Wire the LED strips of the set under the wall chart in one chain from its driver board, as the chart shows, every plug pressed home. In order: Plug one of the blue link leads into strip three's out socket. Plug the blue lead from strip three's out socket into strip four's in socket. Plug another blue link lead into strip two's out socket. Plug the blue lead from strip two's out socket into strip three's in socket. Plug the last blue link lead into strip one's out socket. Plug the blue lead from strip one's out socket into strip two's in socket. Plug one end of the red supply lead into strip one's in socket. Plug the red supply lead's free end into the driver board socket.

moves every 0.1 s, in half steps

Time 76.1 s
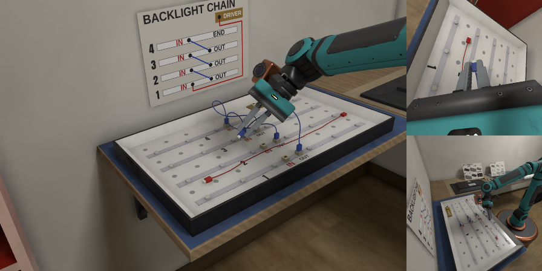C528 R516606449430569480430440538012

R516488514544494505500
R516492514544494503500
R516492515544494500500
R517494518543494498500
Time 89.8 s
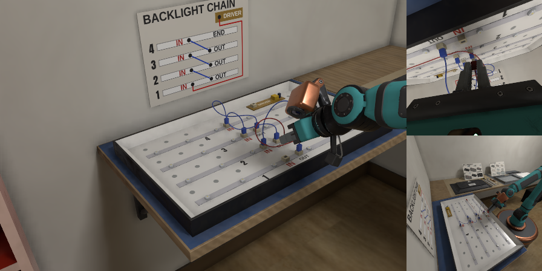C528 R543615451453562563417493445012

R514552504510498487500
R506534500504500495500
R503516499
R503502499
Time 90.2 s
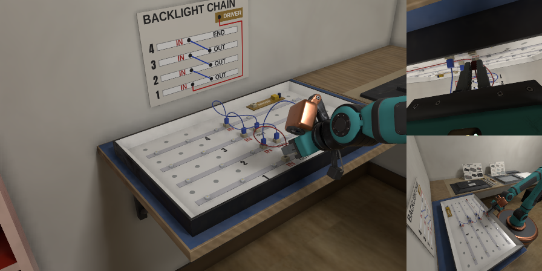C528 R545622452456562565417500444012

hold
hold
R500502500
R499506502
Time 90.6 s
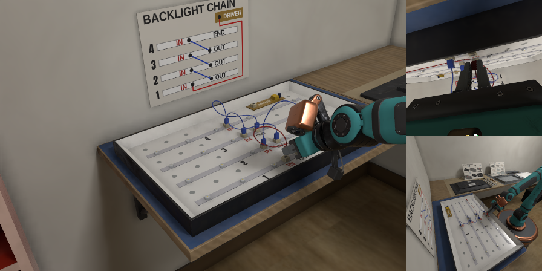C528 R545622452456562565417500444012

R499510502
R502510501
R503510499
R502512501
